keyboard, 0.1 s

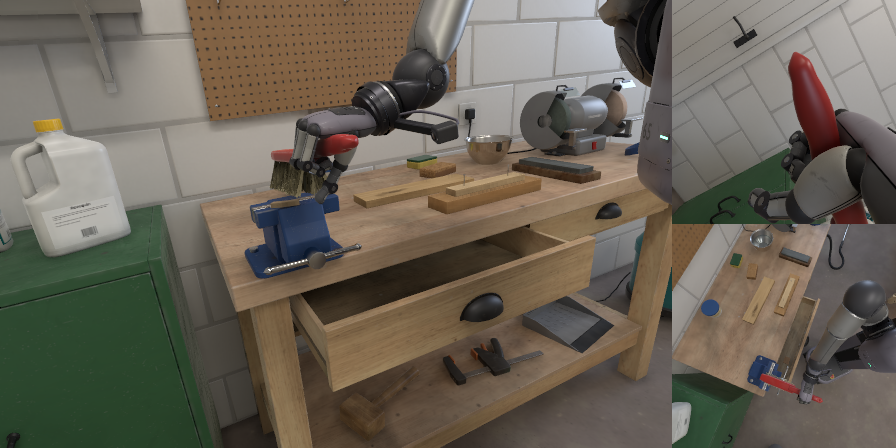R -46 107 429, -49 86 -11, -74 -48 -47, 0, tips 13 16 104, 16 27 64, 4 27 63, -6 18 62. Camera 1176, -3 34 94, 100 10 0

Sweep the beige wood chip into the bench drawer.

> a2 f4 s2 i1 q3 j1
